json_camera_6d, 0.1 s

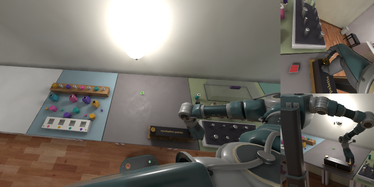R 325 244 712, 1 53 85, 74 56 -36, 33, tips 15 23 124, 24 70 125, 6 70 125, -10 40 66, -21 39 59. Base. Camera 822, 0 -52 -85
{"arm": {"position": [0.325, 0.244, 0.712], "rotation": [0.668, -0.636, 0.386, 0.744, 0.562, -0.362], "gripper": 0.033, "thumb": [0.015, 0.023, 0.124], "index": [0.024, 0.070, 0.125], "middle": [0.006, 0.070, 0.125], "ring": [-0.010, 0.040, 0.066], "little": [-0.021, 0.039, 0.059]}, "base": [0.000, 0.000, 0.000]}

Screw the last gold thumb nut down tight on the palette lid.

{"arm": {"position": [0.324, 0.244, 0.713], "rotation": [0.382, -0.787, 0.485, 0.924, 0.316, -0.215], "gripper": 0.031, "thumb": [0.015, 0.025, 0.124], "index": [0.024, 0.068, 0.125], "middle": [0.006, 0.068, 0.126], "ring": [-0.010, 0.040, 0.066], "little": [-0.021, 0.039, 0.059]}, "base": [0.000, 0.000, 0.000]}
